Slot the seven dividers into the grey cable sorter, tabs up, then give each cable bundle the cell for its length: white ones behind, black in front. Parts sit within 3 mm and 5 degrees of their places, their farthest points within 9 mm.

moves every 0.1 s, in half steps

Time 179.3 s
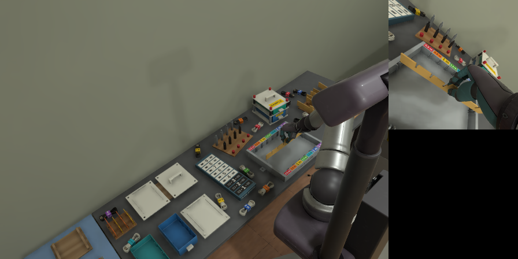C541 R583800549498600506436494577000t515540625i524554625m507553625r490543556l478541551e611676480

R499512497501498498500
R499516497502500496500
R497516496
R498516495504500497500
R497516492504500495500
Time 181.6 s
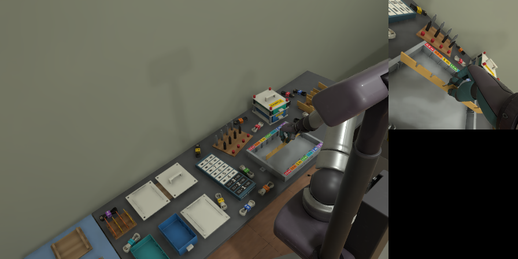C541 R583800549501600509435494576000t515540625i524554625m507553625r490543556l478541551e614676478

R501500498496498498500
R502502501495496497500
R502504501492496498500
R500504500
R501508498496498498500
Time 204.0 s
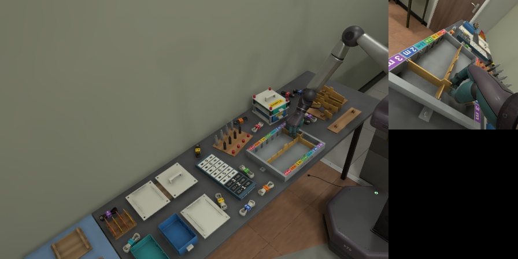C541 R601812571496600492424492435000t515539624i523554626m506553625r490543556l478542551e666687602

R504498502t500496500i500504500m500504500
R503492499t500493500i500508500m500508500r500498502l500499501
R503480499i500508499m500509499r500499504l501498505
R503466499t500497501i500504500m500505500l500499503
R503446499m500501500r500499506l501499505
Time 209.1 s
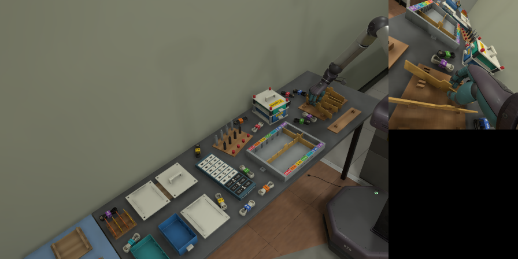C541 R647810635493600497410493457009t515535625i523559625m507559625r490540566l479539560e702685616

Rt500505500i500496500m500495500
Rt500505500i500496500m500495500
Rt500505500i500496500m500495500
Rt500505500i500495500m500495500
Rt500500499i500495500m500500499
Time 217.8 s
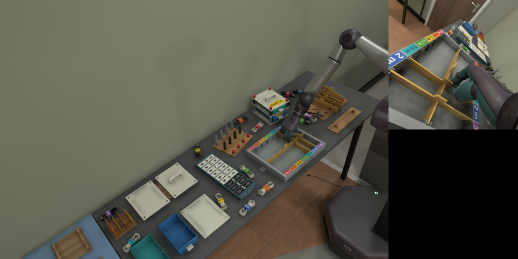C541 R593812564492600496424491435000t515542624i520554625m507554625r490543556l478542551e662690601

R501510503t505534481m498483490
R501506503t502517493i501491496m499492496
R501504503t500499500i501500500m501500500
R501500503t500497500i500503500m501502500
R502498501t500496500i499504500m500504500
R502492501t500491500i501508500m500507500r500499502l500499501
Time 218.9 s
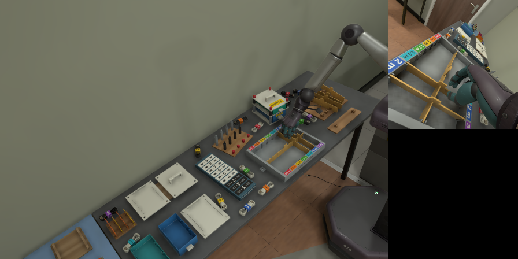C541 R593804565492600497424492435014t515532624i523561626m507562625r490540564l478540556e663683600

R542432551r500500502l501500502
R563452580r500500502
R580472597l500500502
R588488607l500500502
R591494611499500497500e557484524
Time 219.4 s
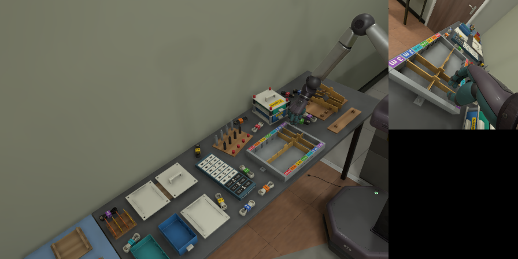C541 R605796581492600497424492435014t515532624i524561626m507562625r490541566l478540559e673673601

R592498614e552490521
R592498614e549492519
R592498616
R593498614
R592498614499500497500
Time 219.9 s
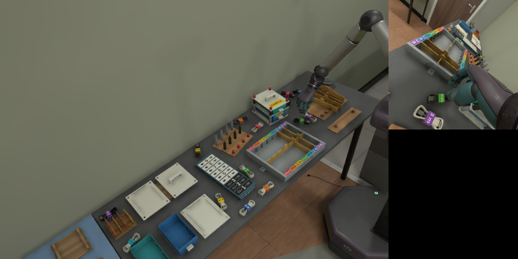C541 R623796604493600496424492435014t515532624i524561626m507562625r490541566l478540559e684671605

R592498614
R592498614e540514519
R592498614e539520521
R592500614e536526522
R592500614
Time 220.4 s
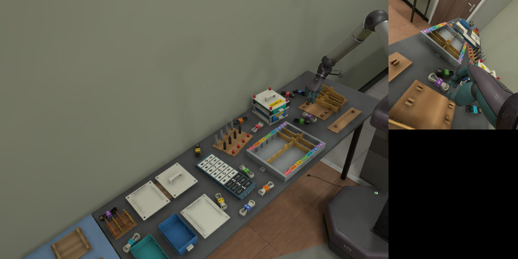C541 R640796626494600496424492435014t515532624i524561626m507562625r490541566l478540559e693674610

R585500608501502498500
R579500598
R563502575
R545506553
R526506528
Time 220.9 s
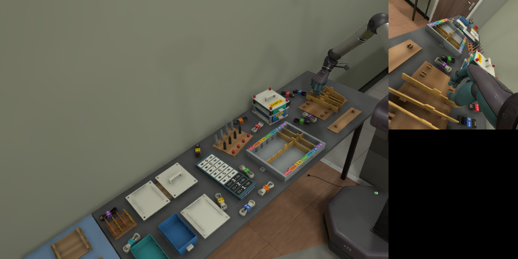C541 R653797643494600496423493436014t515532624i524561626m507562625r490541566l478540559e700680614

hold
hold
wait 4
R499498497
R497498496
hold
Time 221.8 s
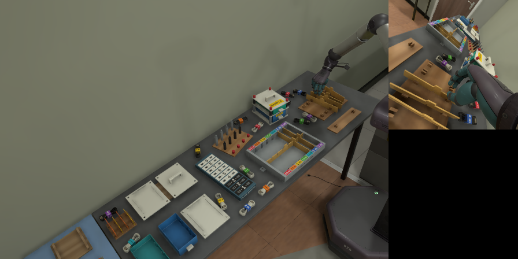C541 R654797644495600496423493436014t515532624i524561626m507562625r490541566l478540559e700681614

hold
hold
hold
R501512498498500499500
R501526498
R501540498498502499500
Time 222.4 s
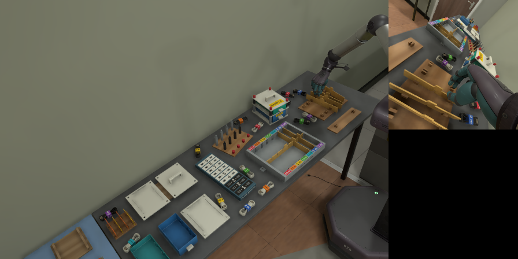C541 R654799644495600495423493436014t515532624i524561626m507562625r490541566l478540559e700683615

R501546498
R501548498
R501546498
R500540500
R501532498
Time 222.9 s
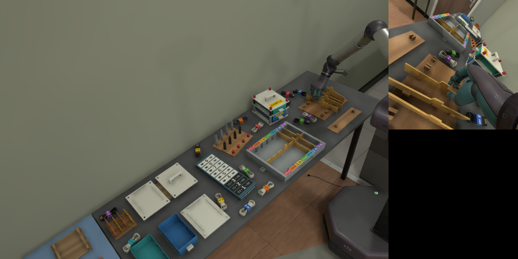C541 R654808644495600495423493437014t515532624i524561626m507562625r490541566l478540559e699690617

R501520498
hold
hold
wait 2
Rt500504500i500494500m500495500
hold
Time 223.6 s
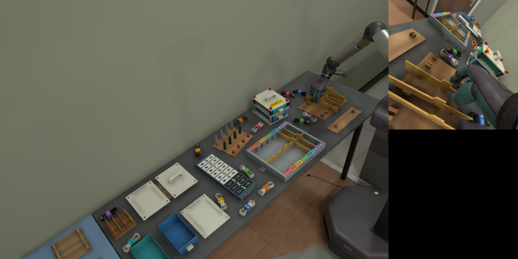C541 R654810644495600495423493437013t515533624i524560626m507561625r490541566l478540559e699692617

Rt500504500i500494500m500495500
Rt500504500i500494500m500495500
Rt500504500i500495500m500495500
Rt500504500m500495500
R501496498t501502499m499499499
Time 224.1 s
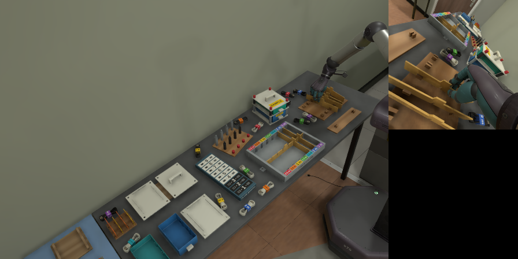C541 R654810644495600495423493437001t515537625i524553626m507553626r490541566l478540559e699692617

R501490498t501506498i499495498m499498498r500500499l501500499
R501478498t501511496i498493497m499496497r500500497l501500497e494484495
R501464498t501512496
R501442498m500496498r500500497
R501414498r500500497l500500498
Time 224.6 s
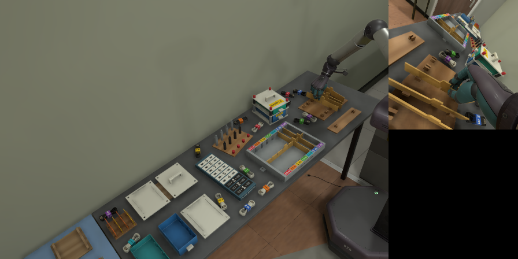C541 R654806644495600495423493437000t515538624i524552626m506553625r490540563l479540556e699688616

R488398483i498493497l500500498
R466400457r500500497l500501498
R442414427
R425430408498500499500i499494498r500501497l500501498e466420455
R417440397e460428454
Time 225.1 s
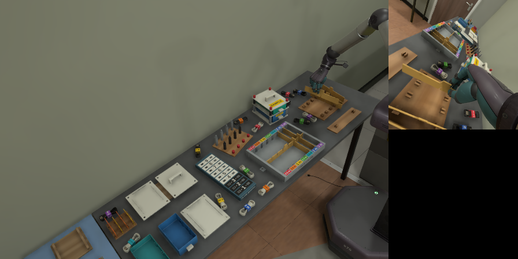C541 R646788636495600495423493437000t514538624i524551625m506553625r490541559l478541553e697672609

R415448392e460436454
R414452389i498494498r500501498l500501498e463442453
R414452389497500501500e463448453
R412458388
R412466388r499501499
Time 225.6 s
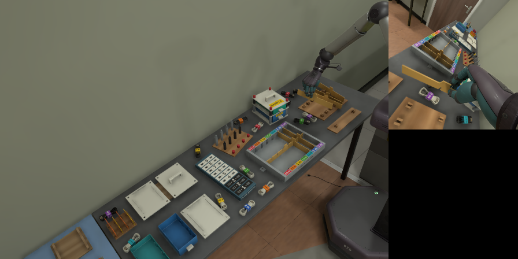C541 R629779615495600494423493437000t514538624i524551626m506553625r490542556l478542551e690660600

R411482386
R411500386498502499500
R411516386
R410528387e437518483
R412534388e433526483
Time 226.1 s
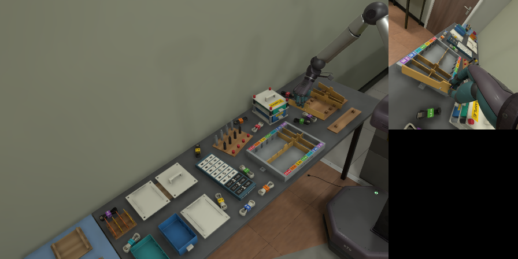C541 R611779593496600493422493438000t514538624i524551626m506553625r489543556l478542551e680658595

R414538389e430532484
R414538389e428536483
R412538388e427540480
R415540392499502502500e426544478
R421542397e427548476
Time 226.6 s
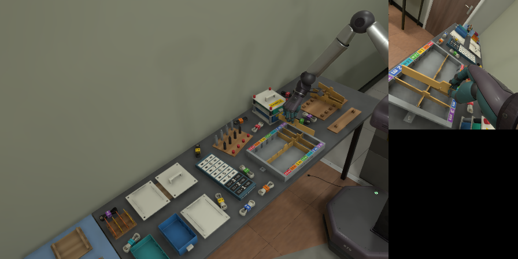C541 R594787571496600493422493438000t514538624i524551626m506553625r489543556l478542551e666665591

R434546412e434552481
R450550433e447554490
R468550456e461554499
R483540476e474544503
R494528490500500500500e488532507
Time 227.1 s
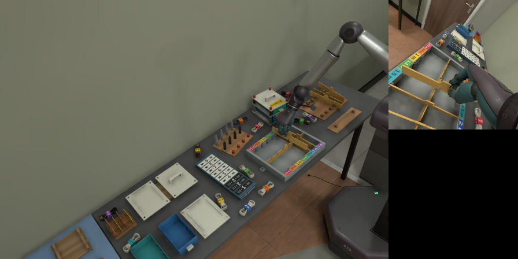C541 R584796558496600493422492438000t514538624i524551626m506553625r489543556l478542551e656675589

Re495518506
R503506499
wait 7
R504498500
hold
hold
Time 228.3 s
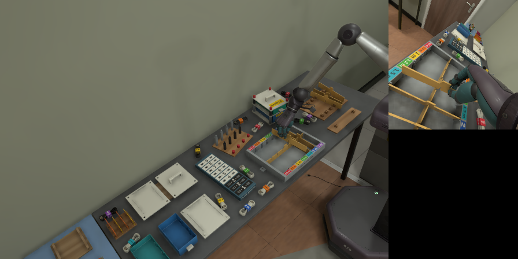C541 R583798558496600493422492438000t514538624i524551626m506553625r489543556l478542551e655677590

R504500500500504500500
R505504498500506500500
R505506498500510500500
R504508497500512500500t502512496i498493497m500496499
hold
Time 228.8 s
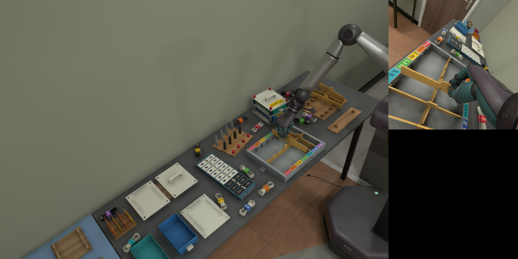C541 R584800558496600493418493443000t514538624i524551626m507553625r489543556l478542551e656678591

R504506497500508500500
R504508497
R503512499
R503514499504500502500
R503514499505500504500
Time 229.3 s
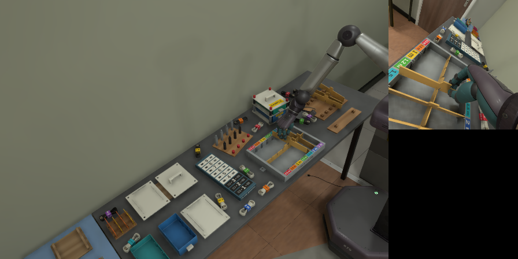C541 R584802558496600494417493445000t514538624i524551625m507553626r489543556l478542551e657681593

R504514495505500504500
R506512496505500504500
hold
R505504498504500502500
R503502499
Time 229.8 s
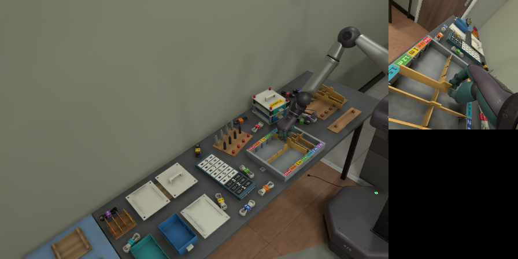C541 R584804557493600497417493444000t514538624i524551625m507553626r489543556l478542551e659684596

hold
hold
hold
R503490499
R503482499
R503474499
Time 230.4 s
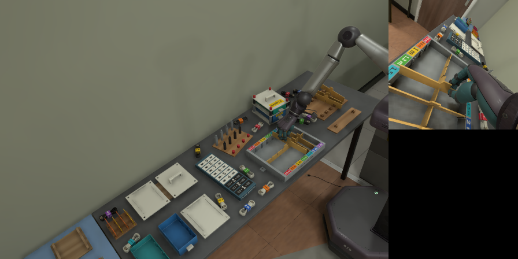C541 R584803557493600497417493444000t514538624i524551625m507553626r489543556l478542551e659684596

R503470499t503512496i498494498m499495497
R503472499
R503478499
R503484499
hold
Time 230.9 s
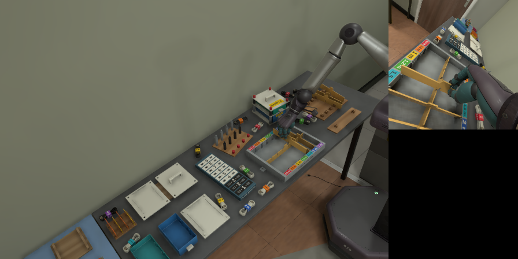C541 R584799557493600497417493444000t515538624i524551626m506553625r489543556l478542551e659679594

hold
hold
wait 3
R501504503495500502500
R500508504492502503500
R500510504489502504500
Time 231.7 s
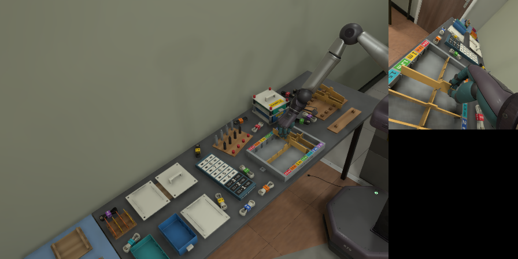C541 R584799557493600495417491445000t515538624i524551626m506553625r489543556l478542551e660680595

R501508503
R502510501
R502512501
R503516499501500503500
R503516499503500504500
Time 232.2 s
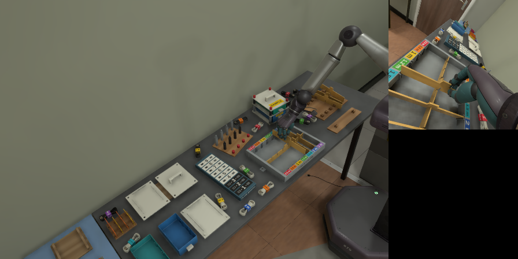C541 R583801558492599492417489445000t515538624i524551626m506553625r489543556l478542551e661684598

R505514498505500504500
R506512496506500505500
hold
hold
R503502499
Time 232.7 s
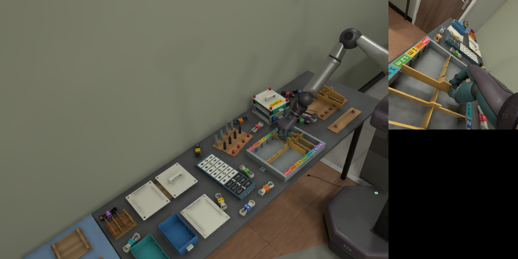C541 R584804557489599495417488445000t515538624i524551626m506553625r489543556l478542551e663689602

hold
hold
hold
R504500500498500499500t503521491i497489495m499491495r500500501l501500501
R506500496496500498500t505533483i495483492m498485492
R507504495495500496500t506538479i494480490m498483490
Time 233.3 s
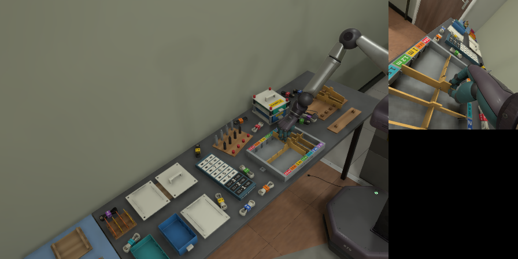C541 R584804557489599494417488445000t515540624i524551626m509553625r490542557l478542552e663689602

R507508495494500495500t506537479m497483490r500501499
R504510497494500495500l500500499e479496483
R503512499e479498483
R502514501495500497500i495479489e482504487
R501514503e487512494
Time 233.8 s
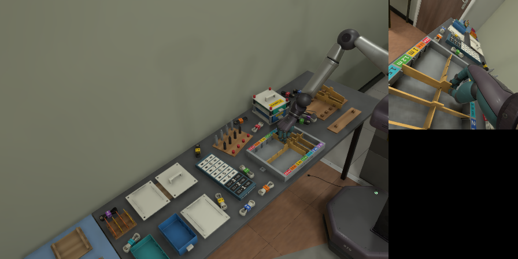C541 R584806557492599491417488446000t514540623i523551626m507553625r490543556l478542551e660688599

R501516503498500499500e492514498
R501516503
R502514501502500501500
R502514501
R502514501t507536479m497482489
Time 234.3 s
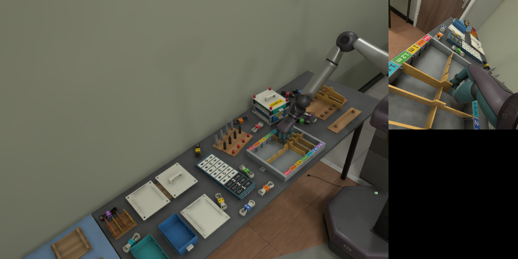C541 R584809557492599491417488446000t514540623i523551626m507553625r490543556l478542551e659691599

R502516501
R502516501
R503514499
R503514499502500501500
R504512500
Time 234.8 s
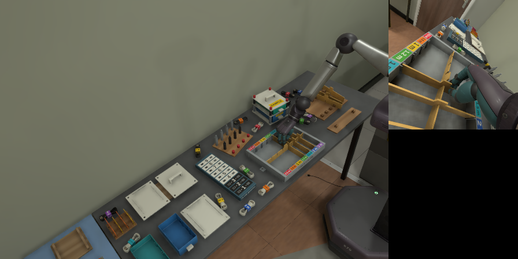C541 R583812557492599491417488446000t514541623i523551626m507553625r490543556l478542551e659694600

hold
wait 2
R504508502t504525489i497486494m498488494
R504506502t501506498i499497499m499497499
R504504502t500498500i500502500m501501500
R504500502t500497500i500504500m501503500
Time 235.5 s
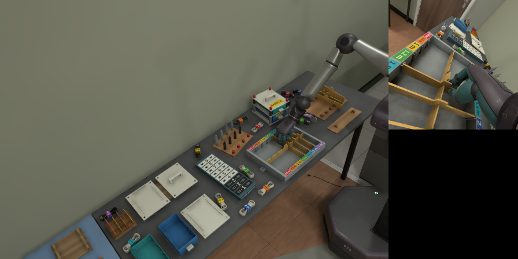C541 R584812557492599491417488446000t514539624i523553626m506554625r490543556l478542551e659694600

R503498499t500494500i500508500m501506500r500499501l500500501
R503490499t500492501i500512500m500507500r500498503l500498504
R504478497t501495501i500507500r500497505l500499503
R503464499i500502500m499502500r500499506l500499504
R503442499
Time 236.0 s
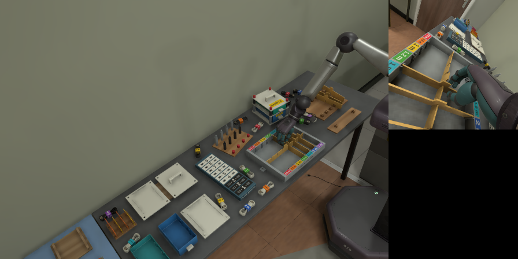C541 R584810558492599491417489446016t515532624i524563626m507562625r490540561l478541554e660692600

R506422505r500500502
R529424532r500500502l501500502
R553438564503498499500r500500502e540420495
R577460593r500500502e551434505
R590478608504496497500r500500502l500500501e556450512
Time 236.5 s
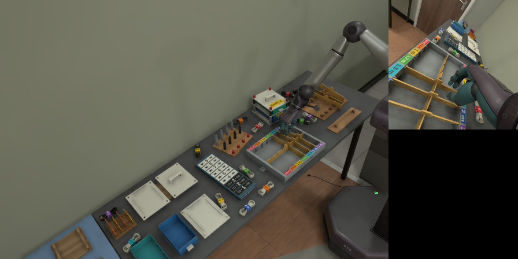C541 R590797565492599492417489445015t515532624i523562626m506562625r490541565l478540557e665678599

R597490616502496496500
R600496620503496495500l500499501
R601498621503496495500
R601498622504496495500
R600498620504496495500l501500501e549486517
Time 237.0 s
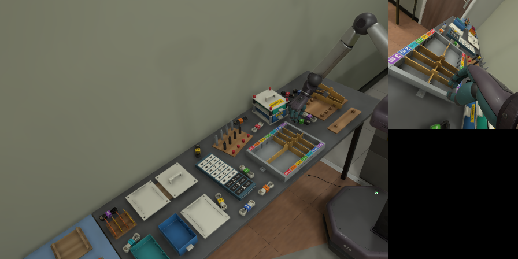C541 R608796589495600494418492443015t515532624i523562626m506562625r490541566l478539559e678672603

R600498620e546490516
R600498620504496495500
R599498621
R600498620504496495500
R600500620
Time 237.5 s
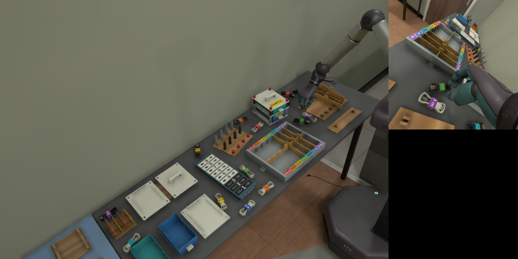C541 R627796613497600497420496441015t515532624i523562626m506562625r490541566l479540559e687671606

R600500620504496495500
R600498620e534522521
R600498620504496495500
R598498619504496495500
R595500615504496495500
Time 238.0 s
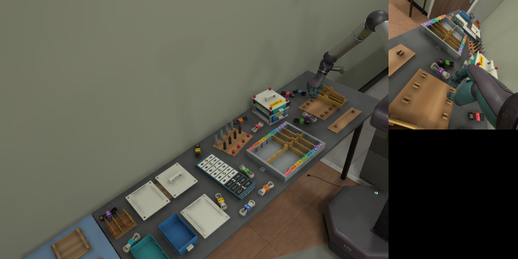C541 R646796636499600499421499439015t515532624i523562626m506562625r490541566l479540559e695675611

R589500605
R572504584504498497500
R552506558
R529506532501498498500
R514502516
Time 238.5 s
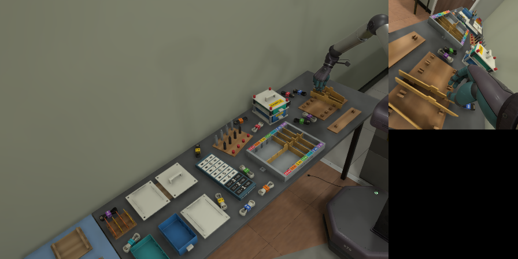C541 R659797653501600500422501437015t515532624i523562626m506562625r490541566l479540559e700682615

hold
hold
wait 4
R499500497
R497500496
hold
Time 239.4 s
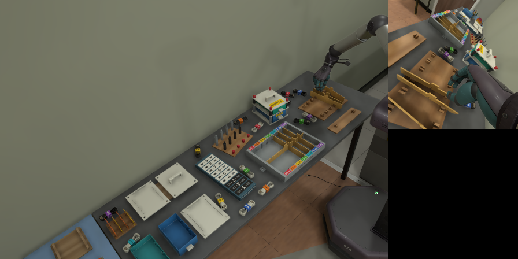C541 R660797653501600500422501437015t515532624i523562626m506562625r490541566l479540559e700683615

hold
hold
hold
R502512496502498501500
R503524495
R501538494
